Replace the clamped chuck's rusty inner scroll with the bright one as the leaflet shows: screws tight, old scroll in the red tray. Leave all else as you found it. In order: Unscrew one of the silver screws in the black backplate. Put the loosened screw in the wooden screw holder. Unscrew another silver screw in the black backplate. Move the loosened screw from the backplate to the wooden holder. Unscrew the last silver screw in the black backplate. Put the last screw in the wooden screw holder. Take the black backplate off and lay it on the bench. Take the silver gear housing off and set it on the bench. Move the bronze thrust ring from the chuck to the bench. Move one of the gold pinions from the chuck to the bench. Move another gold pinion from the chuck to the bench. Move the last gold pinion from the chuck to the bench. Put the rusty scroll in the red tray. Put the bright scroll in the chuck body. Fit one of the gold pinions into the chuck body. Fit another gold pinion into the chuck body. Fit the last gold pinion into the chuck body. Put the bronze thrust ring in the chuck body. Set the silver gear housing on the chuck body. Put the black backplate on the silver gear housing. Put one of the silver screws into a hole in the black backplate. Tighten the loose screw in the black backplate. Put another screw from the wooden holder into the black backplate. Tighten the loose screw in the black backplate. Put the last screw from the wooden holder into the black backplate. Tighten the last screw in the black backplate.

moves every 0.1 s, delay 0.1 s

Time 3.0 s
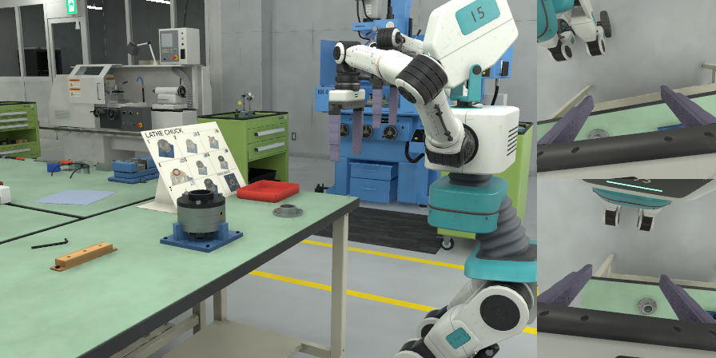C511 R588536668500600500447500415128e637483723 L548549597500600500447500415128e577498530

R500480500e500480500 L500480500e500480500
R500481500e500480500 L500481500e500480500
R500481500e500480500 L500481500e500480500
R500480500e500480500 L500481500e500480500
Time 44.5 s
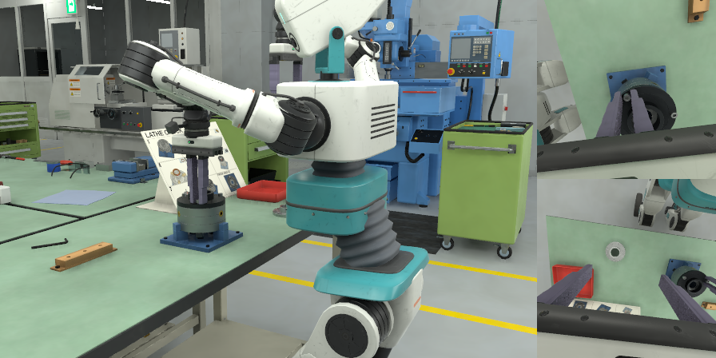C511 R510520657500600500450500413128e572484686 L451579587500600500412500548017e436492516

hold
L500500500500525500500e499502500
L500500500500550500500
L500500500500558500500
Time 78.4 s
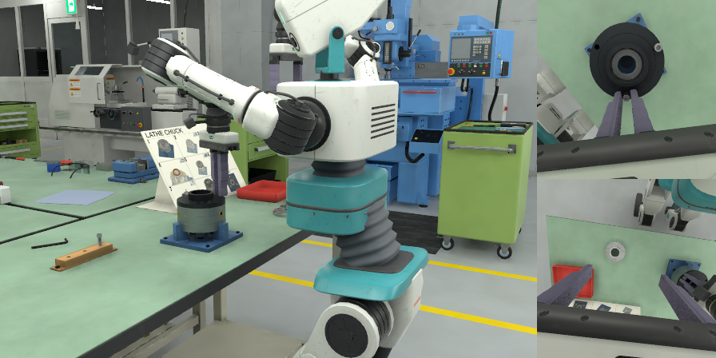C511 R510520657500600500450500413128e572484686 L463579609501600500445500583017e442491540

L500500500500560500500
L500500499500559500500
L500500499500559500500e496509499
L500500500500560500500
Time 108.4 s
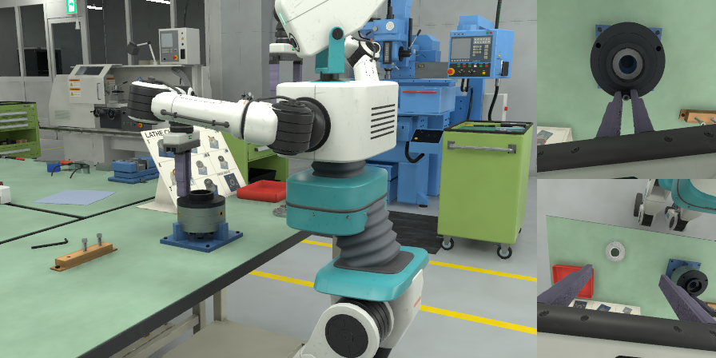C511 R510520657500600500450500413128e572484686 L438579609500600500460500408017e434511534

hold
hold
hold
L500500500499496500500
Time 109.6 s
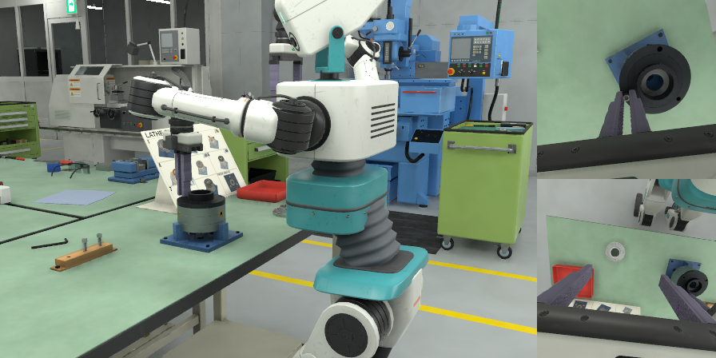C511 R510520657500600500450500413128e572484686 L438580609500600500575500434012e434509534

L500499499500440500500
L500499500499440500500
L500499500499441500500
L500499500500441501500e503490501
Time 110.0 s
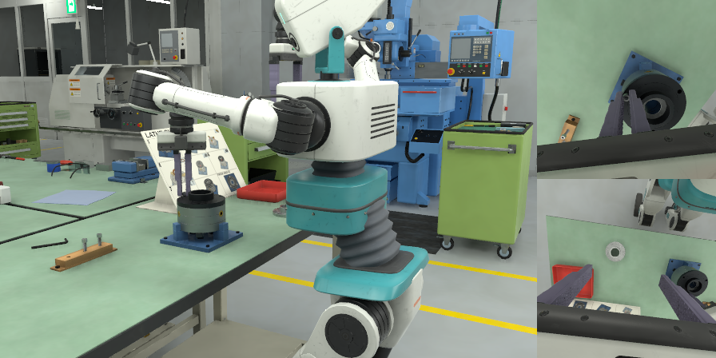C511 R510520657500600500450500413128e572484686 L438580609500600499598500518012e435506535

L500499500500441501500
L500499500500441500500
L500499500500440500500
L500499500500440500500
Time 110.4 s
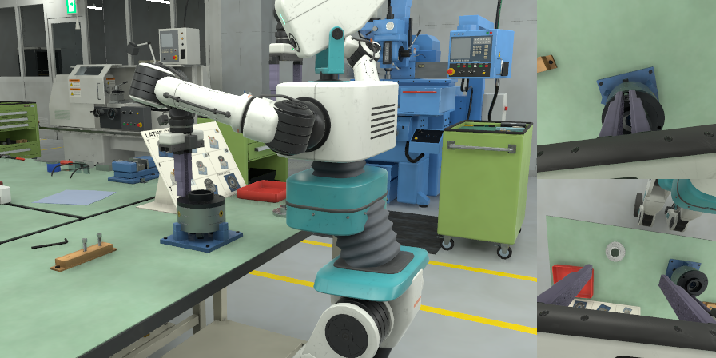C511 R510520657500600500450500413128e572484686 L438579609501600500547500588012e436502535

L500499500500441500500e504488501
L500499500500441500500
L500499500499441501500
L500499500499441500500
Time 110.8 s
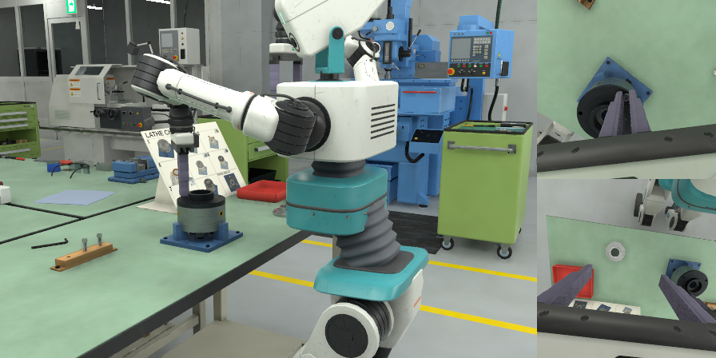C511 R510520657500600500450500413128e572484686 L438579609501600501460500592012e437498535

L500499500500440500500
L500499499500444500510
L500499499500466500505
L500499499500488500500
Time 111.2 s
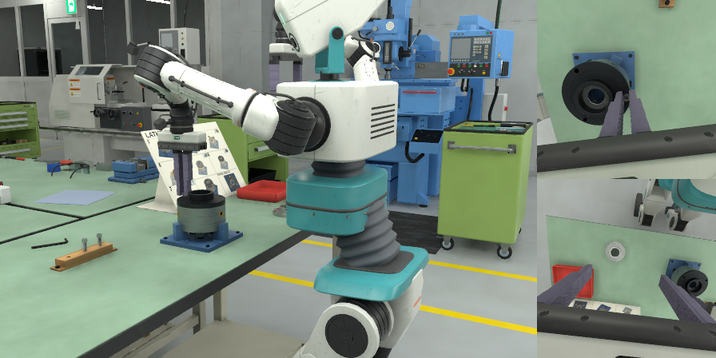C511 R510520657500600500450500413128e572484686 L438579609500600501406500533012e439494536

hold
hold
hold
hold
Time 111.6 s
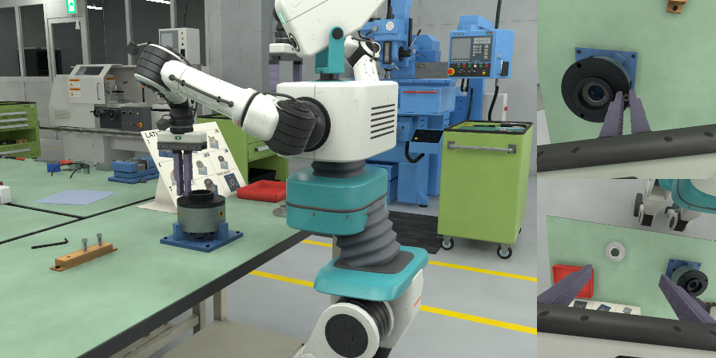C511 R510520657500600500450500413128e572484686 L438579609500600501404500529012e439493536

L500499500
hold
hold
hold
L500501500500525500500
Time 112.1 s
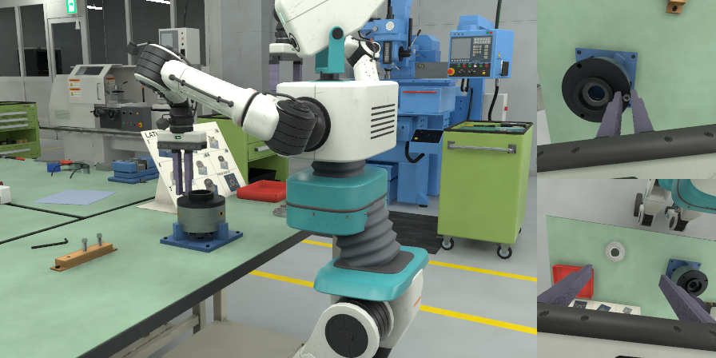C511 R510520657500600500450500413128e572484686 L438579609500600501404500529017e439493536

L500501500500550500500
L500500500500559500500
L500500500500559500500
L500500500500559500500e497507499
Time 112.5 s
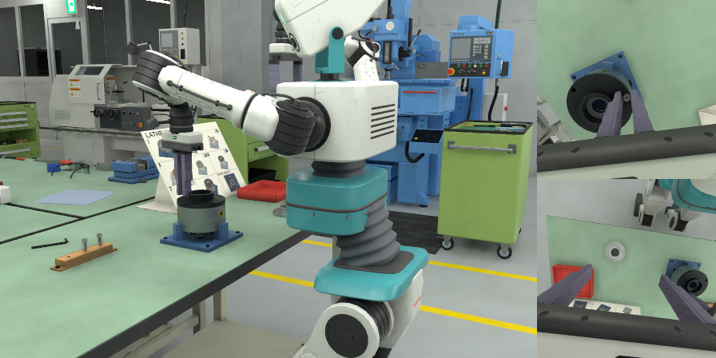C511 R510520657500600500450500413128e572484686 L438579609501600500437500577017e438497535

L500500500500559500500
L500500500500559500500
L500501500500559500500
L500501500500560500500
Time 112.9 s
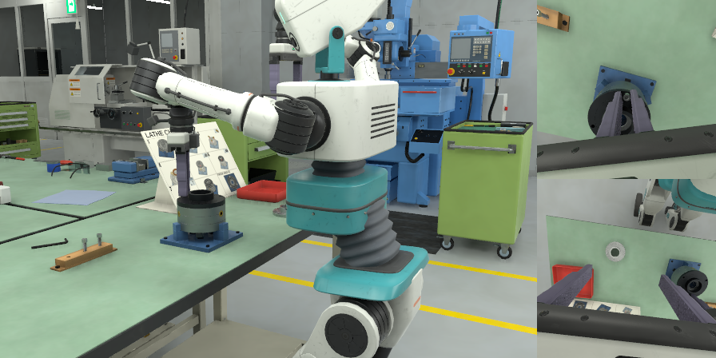C511 R510520657500600500450500413128e572484686 L438579609501600500521500598017e436501535

L500500500500560500500
L500500500500559500500
L499500500500559500500e499504499
L500501500500559500500
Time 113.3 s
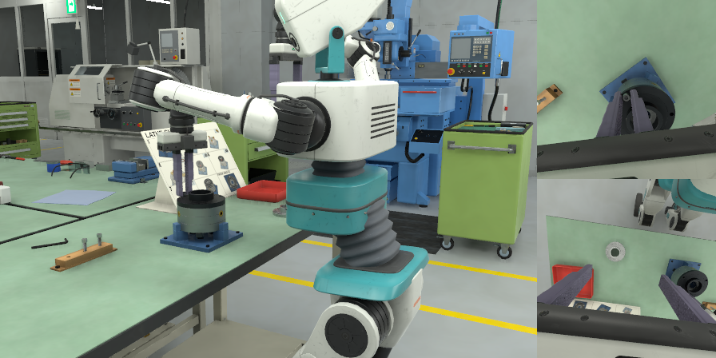C511 R510520657500600500450500413128e572484686 L438579609500600499589500545017e435505535

L500500500500559499500
L500500500500559499500
L499500500500559500500
L500501500500560500500
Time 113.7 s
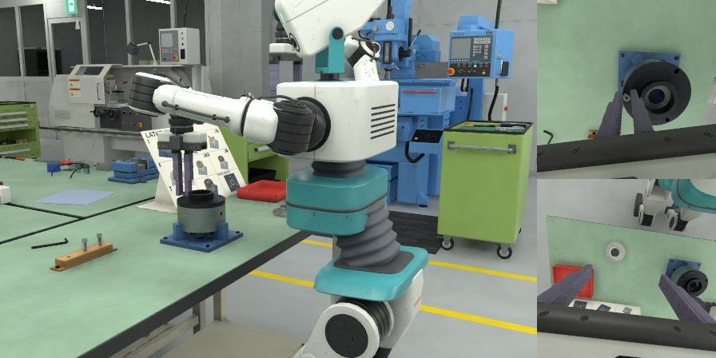C511 R510520657500600500450500413128e572484686 L438579609500600500591500458017e434507534

L500501500500560500500e499503499
L501500500500559500500
L500500500500559500500
L500501500500559500500
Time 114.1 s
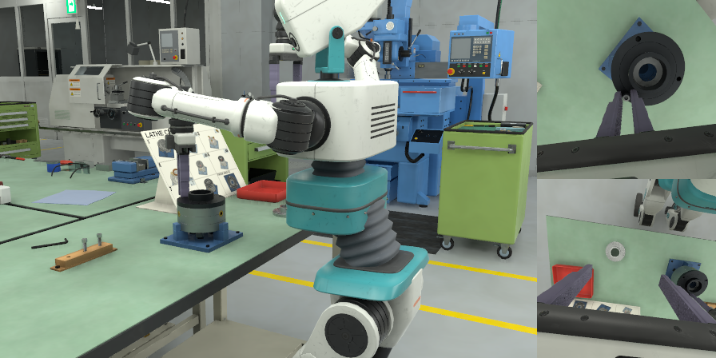C511 R510520657500600500450500413128e572484686 L438580609499600500524500403017e434509534

L500500500500555500483
L500500500499535500500
L500500500
L500500500500502500500
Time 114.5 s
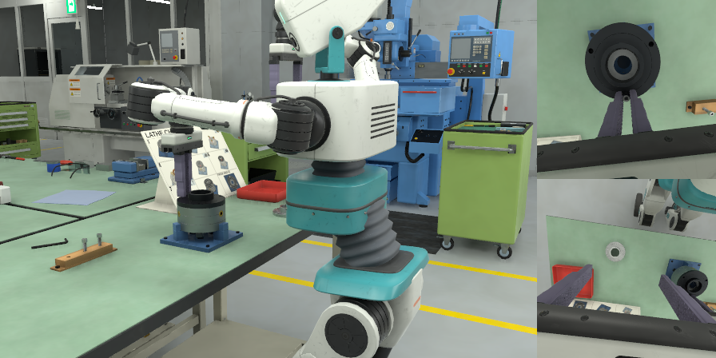C511 R510520657500600500450500413128e572484686 L438580609500600500452500412012e433512534

L500500500500496500500
L500500500500475500500
L500500500500452500500
L500500500500442500500e501493499
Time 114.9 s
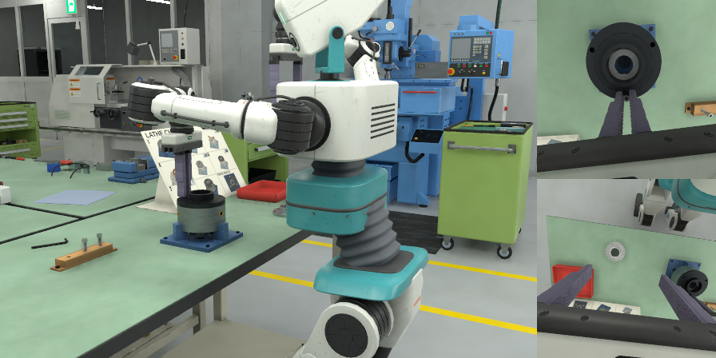C511 R510520657500600500450500413128e572484686 L438580609500600500465500406012e434511534

L500500500500441500500
L500500499500441500500
L500500499500441500500
L500500499500441500500
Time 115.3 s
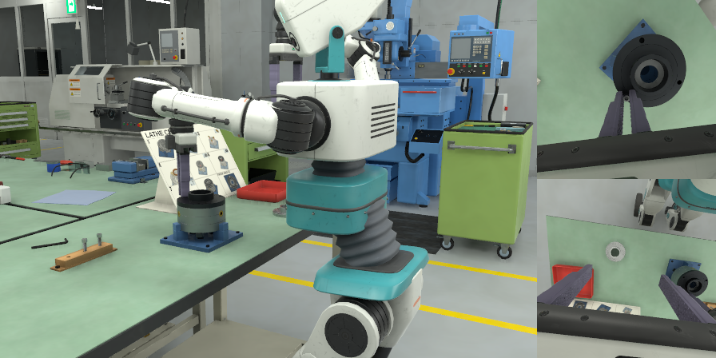C511 R510520657500600500450500413128e572483686 L438580609500600500550500413012e434509534

L500500499500441500500e502491501
L500500499499440500500
L500500499499440500500
L500500499500441500500
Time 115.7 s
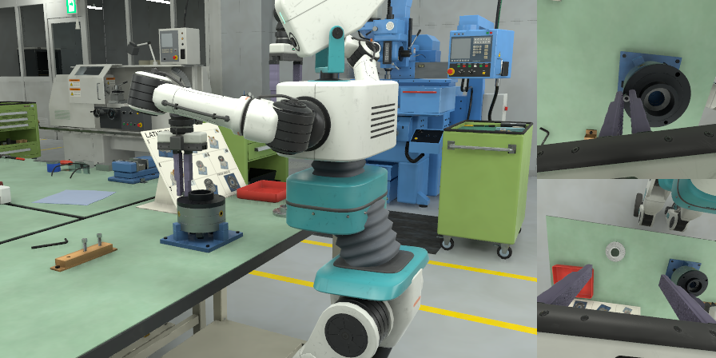C511 R510520657500600500450500413128e572484686 L438580609500600500599500485012e435506535

L500500499500441501500
L500500499499441500500
L500500499500441500500e503490501
L500500499500440500500
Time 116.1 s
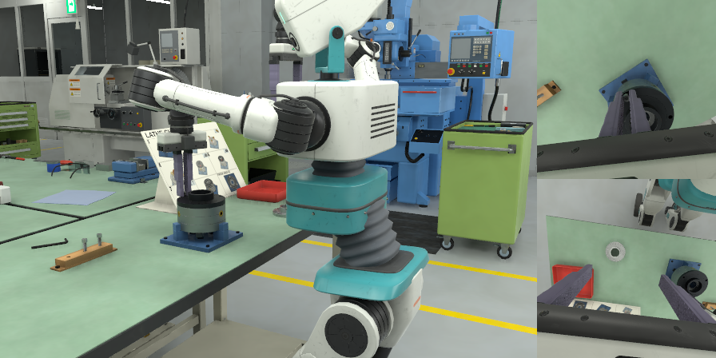C511 R510520657500600500450500413128e572484686 L438580609500600500574500568012e435504535

L500500499500440500500
L500500499499441500500
L500500500499441500500
L500499500500441500500
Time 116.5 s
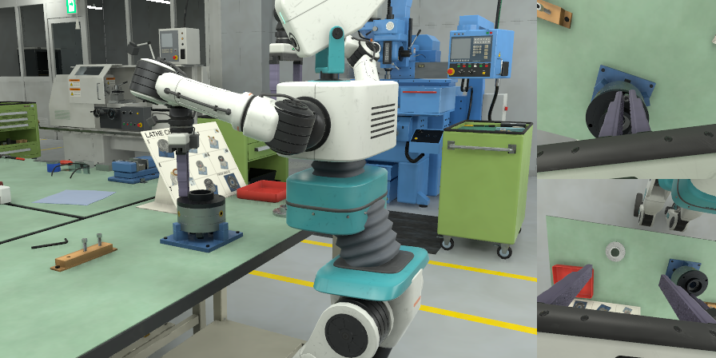C511 R510520657500600500450500413128e572484686 L438580609500600500493500600012e436500535

L500498500500441500500
L500497500500441500500e506486503
L500496500500444500500
L500497500500465500500
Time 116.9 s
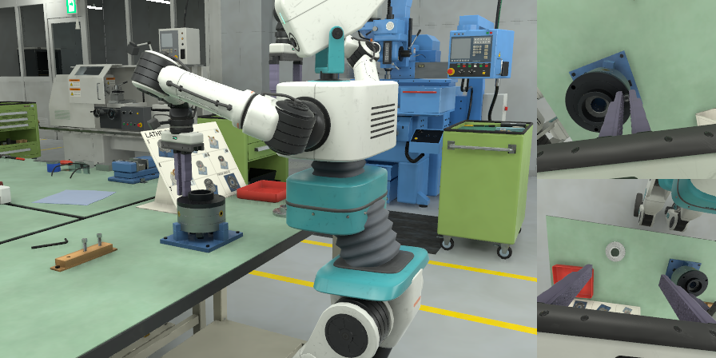C511 R510520657500600500450500413128e572484686 L438579609500600501418500557012e438495535

L500500500
hold
L500500500500500500500
hold
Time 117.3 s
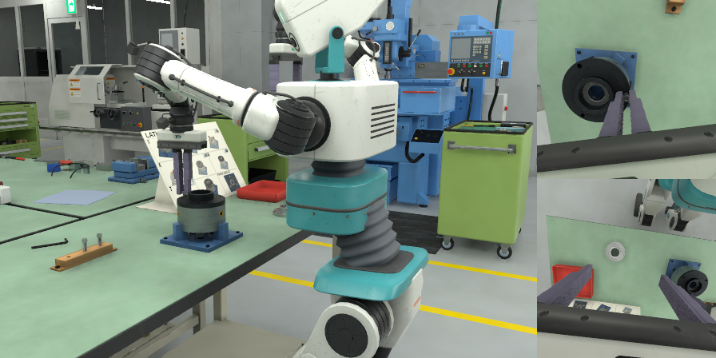C511 R510520657500600500450500413128e572484686 L438579609500600501404500529012e439493536

L500498500
L500486500
L500473500500501500500
L499465498500508500500
L495466495499517500500
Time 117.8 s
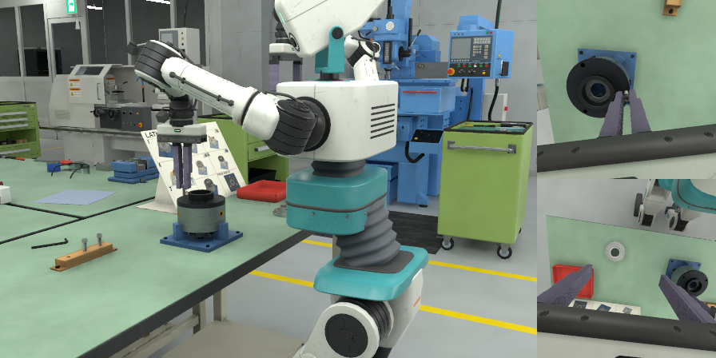C511 R510520657500600500450500413128e572484686 L438573609500600501404500530012e440491535

L482477484499530500500
L469490472500542499500
L462498465500547499500
L462500464500548500500
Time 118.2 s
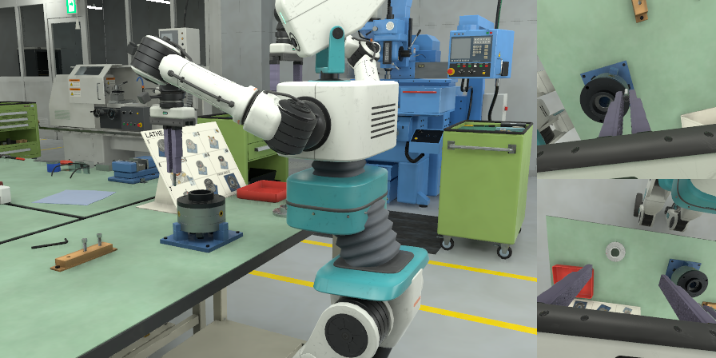C511 R510520657500600500450500413128e572484686 L430562602501600501426500567012e438490527

L463500465500549501500
L463500465500549501500
L462500465499549500500e497509478
L462500465499549500500e498508481
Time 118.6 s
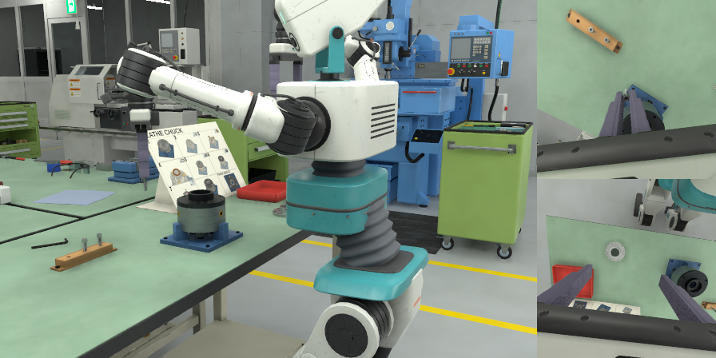C511 R510520657500600500450500413128e572484686 L414562587501600501489499599012e435497514

L462500466500549501500e498509482
L462500465500548501500e499509483
L462500465500548500500e499508487
L462501465500549500500
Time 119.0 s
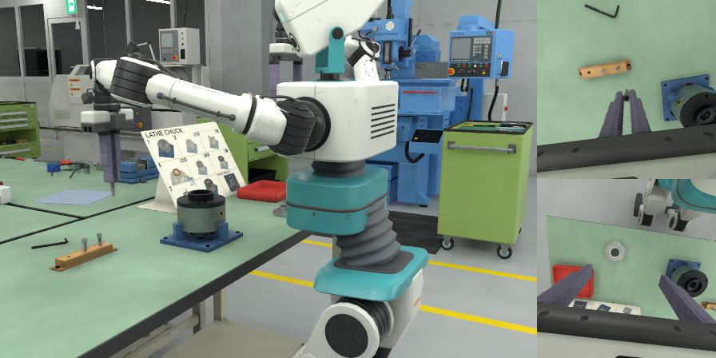C511 R510520657500600500450500413128e572484686 L395562569501600500566500576012e434501505

L463505466500549501500
L465512468500549501500
L473525476500549501500
L483539484499548500500
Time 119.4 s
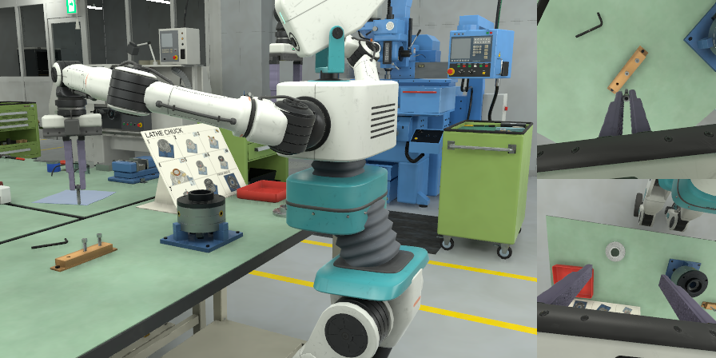C511 R510520657500600500450500413128e572484686 L381565556500600500598500521012e433505503

L491547492499544501500
L497547498500537501500
L500540500500522500500
L500530500500508500500
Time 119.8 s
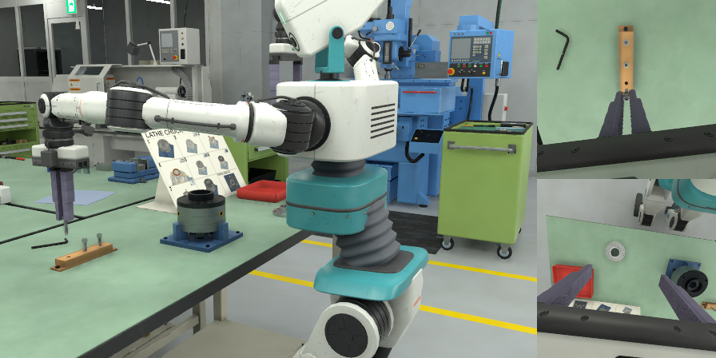C511 R510520657500600500450500413128e572484686 L376583552500600499591500458012e432514501

L500516501
L500505500
hold
hold
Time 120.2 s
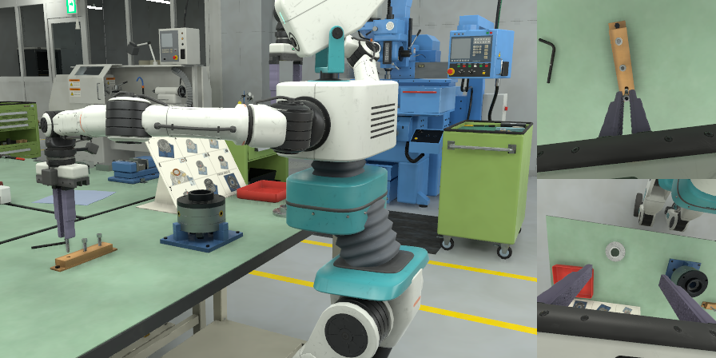C511 R510520657500600500450500413128e572484686 L376592552500600499587500451012e431518501

L501504501
L501509501
L501510501
L500508500
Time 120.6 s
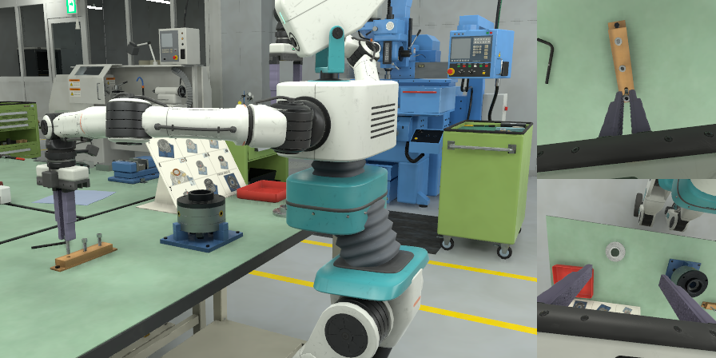C511 R510520657500600500450500413128e572484686 L377594552500600499587500451012e431519502

L499511500
L499513500
L500509500
hold
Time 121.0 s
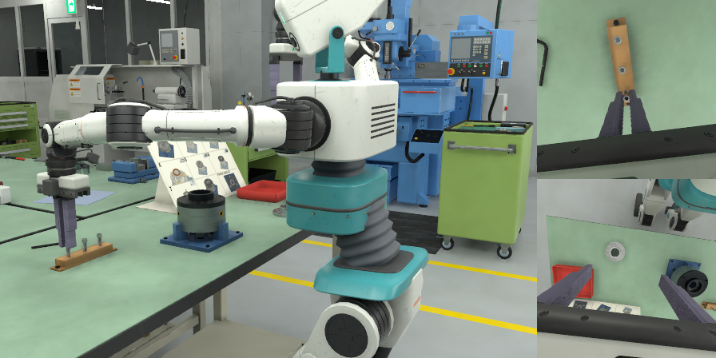C511 R510520657500600500450500413128e572484686 L376599552500600499587500451012e431521502

hold
L500501500501500500510
L500501500500500500507
L500501500500500500500
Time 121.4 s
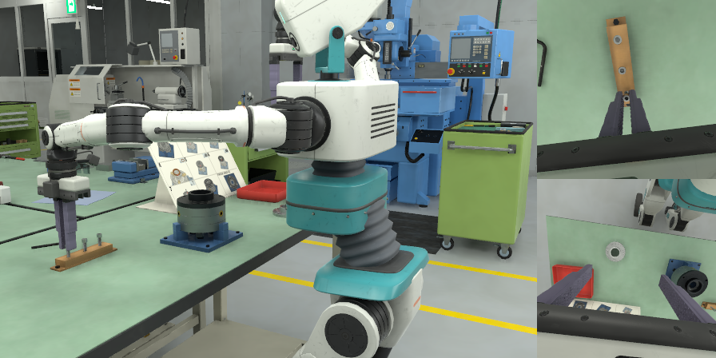C511 R510520657500600500450500413128e572484686 L376599552499600500587500451012e431521502

hold
hold
hold
L500495500
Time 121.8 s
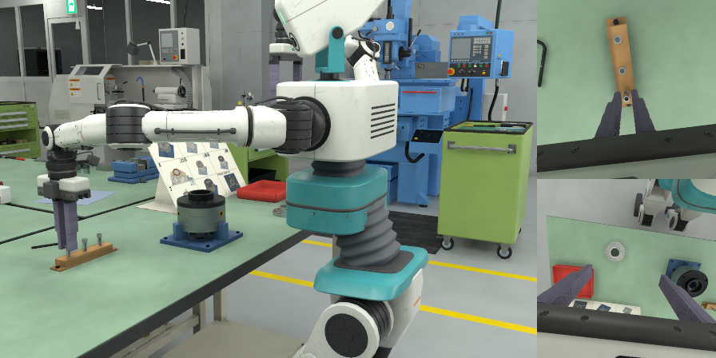C511 R510520657500600500450500413128e572484686 L376599552500600500587500451019e431521502

L500487500e500492500
L500475500500500500540e500487500
L500463500500500500540e501481500
L504453503500498500540e502480499
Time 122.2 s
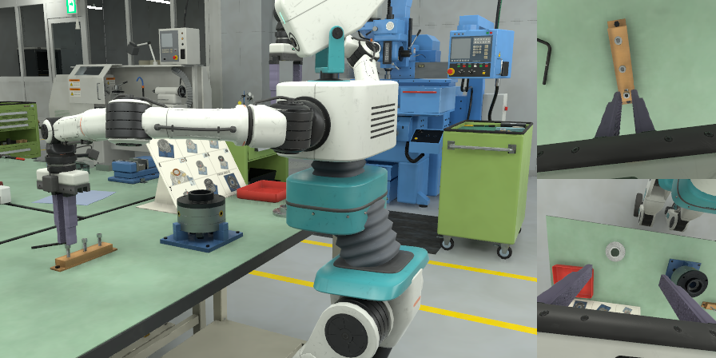C511 R510520657500600500450500413128e572484686 L376594552500600500587500451019e431518501

L512447508500495500540e502478500
L524455516500494499540e504479498
L539472526500493499540
L549489532499493500529
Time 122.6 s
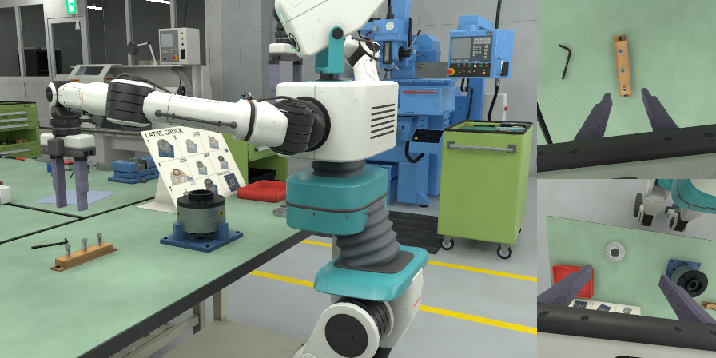C511 R510520657500600500450500413128e572484686 L382573556499600500590501457059e433509500

L552497535500493500500
L553500536500493499500
L553501536500493499500
L553501536500493499500e500491518
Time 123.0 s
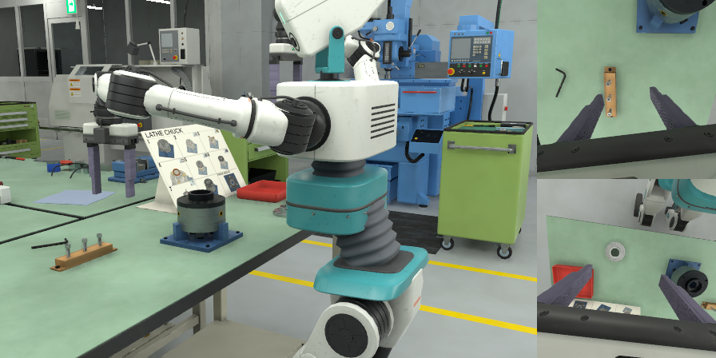C511 R510520657500600500450500413128e572484686 L404570570499600499594501467088e433505502

L553500535501493499500
L553500535501493499500
L553500536500493499500
L551500535500493499500
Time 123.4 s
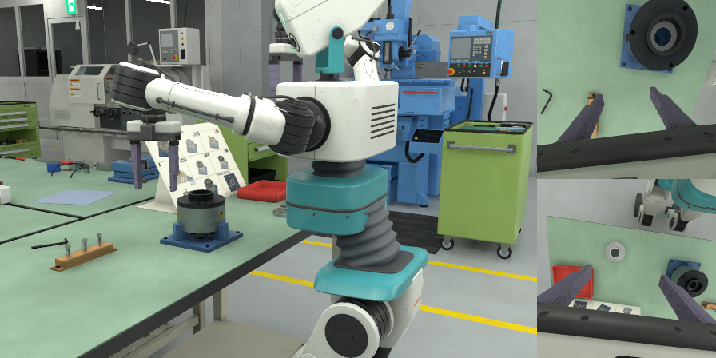C511 R510520657500600500450500413128e572484686 L430570588499600499598500478088e433501515

L549500533501494499500
L539504526501495500500
L524511517500496500500
L512512508
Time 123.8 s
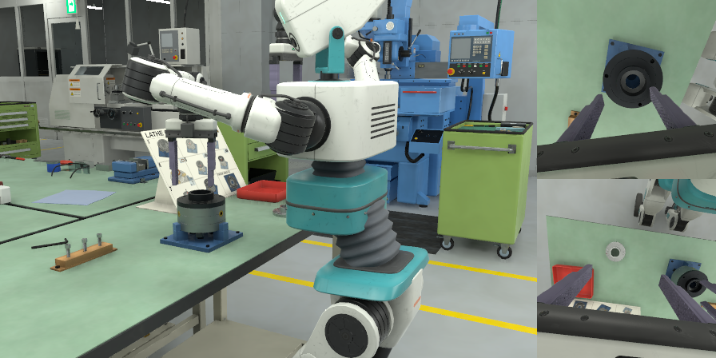C511 R510520657500600500450500413128e572484686 L449571601499600499599501487088e435500528

L504507503501499499500
L501502500
hold
hold
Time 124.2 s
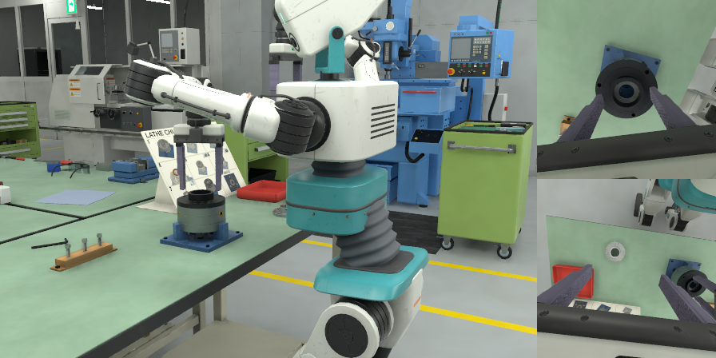C511 R510520657500600500450500413128e572484686 L451574602500600500599500489088e435501529

L500508501e500501502
L500516501e499505503
L500515500e499505502
L500508500
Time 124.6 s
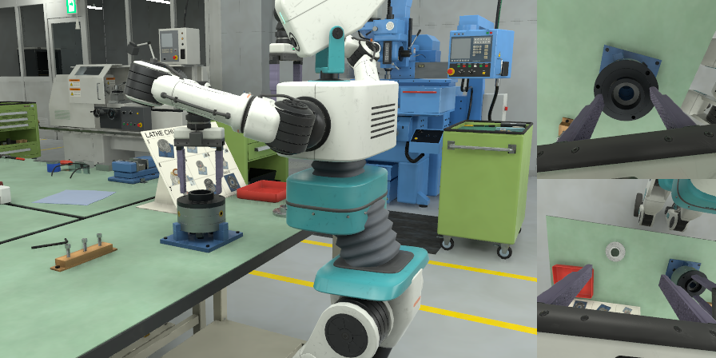C511 R510520657500600500450500413128e572484686 L451577602500600500599500488088e435502529

L500503500
hold
hold
L500500500500500500460
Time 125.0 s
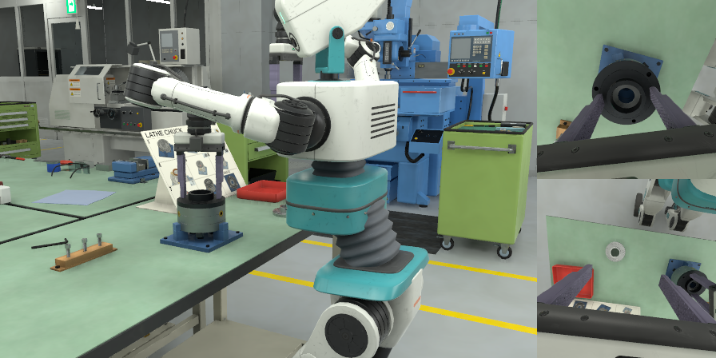C511 R510520657500600500450500413128e572484686 L451580602500600500599500488088e434502530

L500500500500500500460
L500500500500500500460
hold
hold
L500500500500500500460
L500500500500500500490
L500500500500500500490
L500500500500500500490
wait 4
L500491500
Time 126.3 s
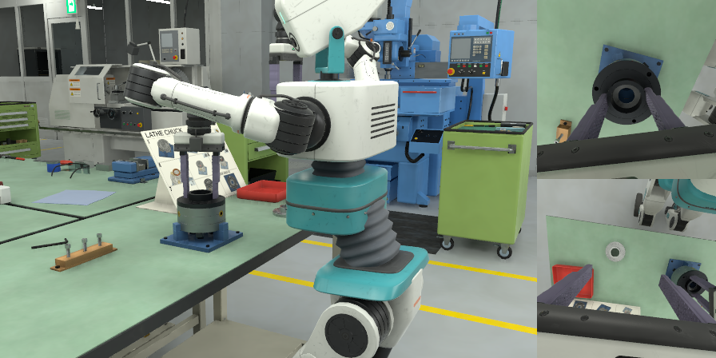C511 R510520657500600500450500413128e572484686 L451580602500600500599500488070e434502529

L499482499
L493476493
L485478483
L475483471
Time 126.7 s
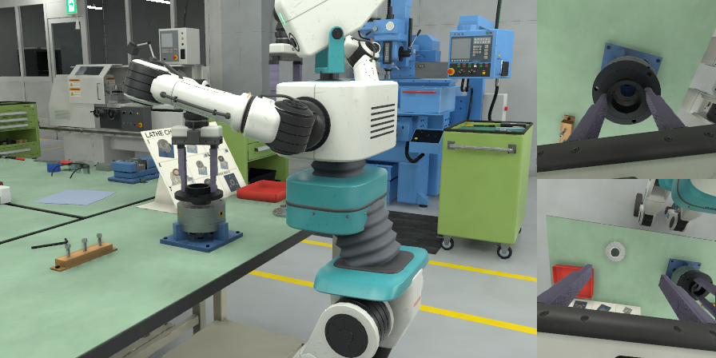C511 R510520657500600500450500413128e572484686 L447573598500600500599500488070e434500525

L465490461
L461495456
L460497454e501506456
L460496454e504505457
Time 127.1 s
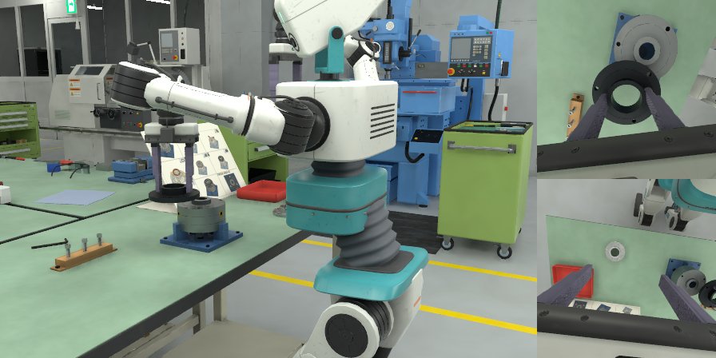C511 R510520657500600500450500413128e572484686 L433572583500600500599500488070e433502510

L460497454e506506460
L461501455e507508464
L463509458e507511470
L472527468e504516479
